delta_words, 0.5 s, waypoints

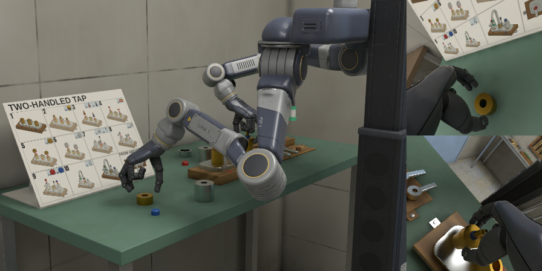R 147 385 1798, 1 100 -1, 92 -1 -38, 45, tips 15 17 125, 24 77 126, 6 77 125, -10 40 66, -22 39 60. L -160 441 1435, 0 100 0, 98 0 -18, 59, tips 15 -10 124, 24 -83 125, 7 -84 125, -10 -40 66, -21 -39 59. Base. Camera 487, 0 20 98, 100 0 0

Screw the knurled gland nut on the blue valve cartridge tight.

R down 1 tipaway 0 close 22t502532491i498482496m500483495r500500497l501500497 L right 0 tipaway 0 close 1t500500500i500500500m500500500r500500500l500500500 B500500500
